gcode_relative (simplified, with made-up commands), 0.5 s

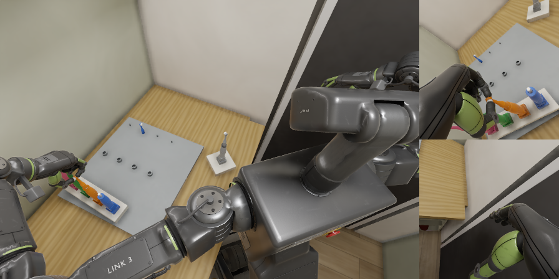R 284 -317 351, 1 0 -100, 96 29 0, 96, tips 15 -12 123, 21 106 124, 4 106 125, -13 107 122, -28 104 102. L 301 558 239, 0 0 -100, -69 73 0, 1, tips 18 -34 107, 19 -56 108, 7 -43 69, -10 -40 61, -21 -39 55. Base. Camera -83 285 848, 54 -22 -81, -31 -95 5

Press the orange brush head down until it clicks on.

T2 G91 G1 X-0.6 Y-0.6 Z-2.5 A0.0 B0.0 C0.0 S0.0
T2 M100 (thumb) 2.6 -19.0 -14.8
T2 M100 (index) 3.3 14.8 -15.4
T2 M100 (middle) 0.0 -1.1 -3.4
T2 M100 (ring) -0.8 -1.1 -2.6
T2 M100 (little) -0.7 -0.8 -2.7
